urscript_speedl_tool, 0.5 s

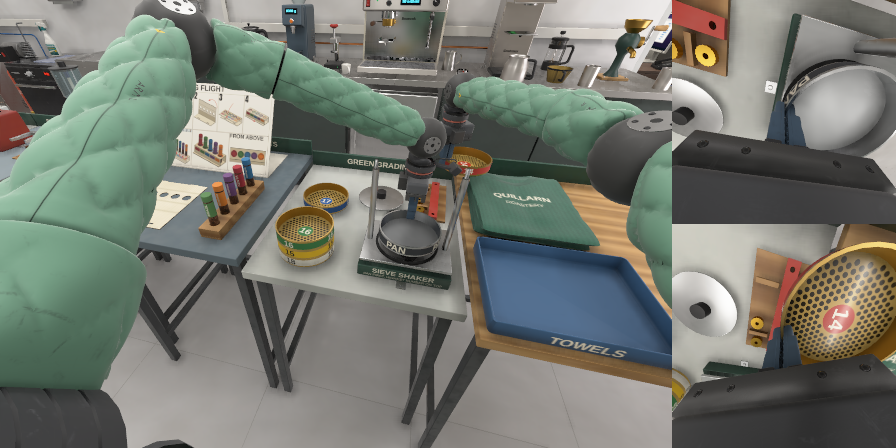R 335 412 839, 0 100 0, 98 0 19, 2. L 199 461 634, 0 100 0, -24 0 -97, 2. Camera 552, 0 62 79, 100 0 0

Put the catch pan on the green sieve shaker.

speedl(in_tool([0.000, 0.000, 0.000, 0.00, 0.00, 0.00]), a=5) # right
rq_move(255) # right
speedl(in_tool([-0.001, 0.003, 0.031, 0.00, 0.00, 0.00]), a=5) # left
rq_move(255) # left
